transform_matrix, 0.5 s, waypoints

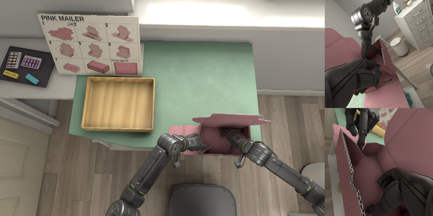R 434 -37 794, 0 1 -100, 84 55 1, 54, tips 11 5 104, 18 73 105, 4 71 105, -11 74 102, -23 74 92. L 404 115 827, 3 -13 -99, -22 97 -13, 0, tips 28 -65 79, 24 -93 102, 5 -34 54, -8 -32 49, -18 -31 46. Base. Camera 282 252 1829, 28 1 -96, 2 -100 0
right matrix: -0.548 0.837 0.000 0.434 0.836 0.548 0.011 -0.037 0.009 0.006 -1.000 0.794; gripper: 0.054; thumb: 0.011 0.005 0.104; index: 0.018 0.073 0.105; middle: 0.004 0.071 0.105; ring: -0.011 0.074 0.102; little: -0.023 0.074 0.092
left matrix: -0.975 -0.220 0.033 0.404 -0.223 0.967 -0.125 0.115 -0.004 -0.129 -0.992 0.827; gripper: 0.000; thumb: 0.028 -0.065 0.079; index: 0.024 -0.093 0.102; middle: 0.005 -0.034 0.054; ring: -0.008 -0.032 0.049; little: -0.018 -0.031 0.046
base: 0.000 0.000 0.000

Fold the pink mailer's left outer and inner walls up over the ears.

right matrix: -0.546 0.838 0.004 0.433 0.838 0.546 0.013 -0.039 0.008 0.010 -1.000 0.783; gripper: 0.053; thumb: 0.013 0.007 0.105; middle: 0.004 0.073 0.106; little: -0.023 0.075 0.091
left matrix: -0.713 -0.591 0.378 0.390 -0.701 0.610 -0.370 0.220 -0.012 -0.528 -0.849 0.796; thumb: 0.028 -0.065 0.080; ring: -0.009 -0.032 0.050
